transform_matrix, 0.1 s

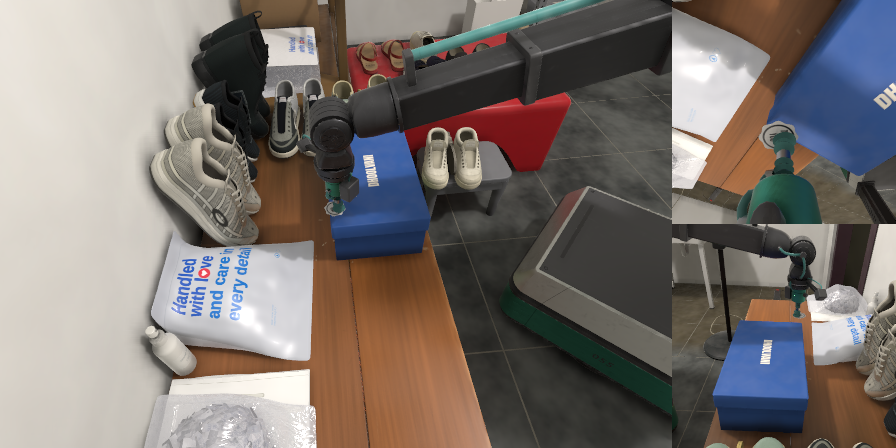R 582 567 570, -1 0 -100, 6 -100 0, 0. Camera 238 917 1101, 46 -46 -76, -75 -66 -6
matrix: 0.998 0.063 -0.006 0.582 0.063 -0.998 0.002 0.567 -0.006 -0.003 -1.000 0.570; gripper: 0.000

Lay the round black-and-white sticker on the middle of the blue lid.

matrix: 0.998 0.064 -0.005 0.594 0.064 -0.998 -0.001 0.517 -0.005 0.001 -1.000 0.569
